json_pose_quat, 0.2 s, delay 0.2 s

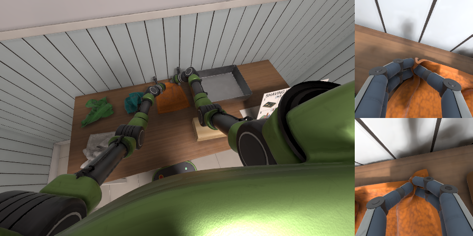R 768 -223 28, 53 1 -85, -12 -99 -8, 0, tips 0 -10 143, 12 6 144, -12 7 144. L 768 -77 28, 72 0 -70, 9 -99 10, 0, tips 0 8 142, 12 -8 144, -12 -8 145. Base. Camera 95 -20 835, 41 -13 -90, -31 -95 0
{"right": {"position": [0.768, -0.223, 0.028], "rotation": [0.023, -0.958, 0.068, -0.277], "gripper": 0.000, "thumb": [0.000, -0.010, 0.143], "index": [0.012, 0.006, 0.144], "middle": [-0.012, 0.007, 0.144]}, "left": {"position": [0.768, -0.077, 0.028], "rotation": [0.026, 0.919, 0.062, 0.389], "gripper": 0.000, "thumb": [0.000, 0.008, 0.142], "index": [0.012, -0.008, 0.144], "middle": [-0.012, -0.008, 0.145]}, "base": [0.000, 0.000, 0.000]}

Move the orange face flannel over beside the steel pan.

{"right": {"position": [0.775, -0.223, 0.026], "rotation": [0.021, -0.959, 0.067, -0.273], "thumb": [0.000, 0.005, 0.136], "index": [0.012, -0.003, 0.139], "middle": [-0.012, -0.002, 0.139]}, "left": {"position": [0.775, -0.075, 0.025], "rotation": [0.025, 0.919, 0.063, 0.388], "thumb": [0.000, -0.004, 0.136], "index": [0.012, 0.003, 0.139], "middle": [-0.012, 0.002, 0.140]}}
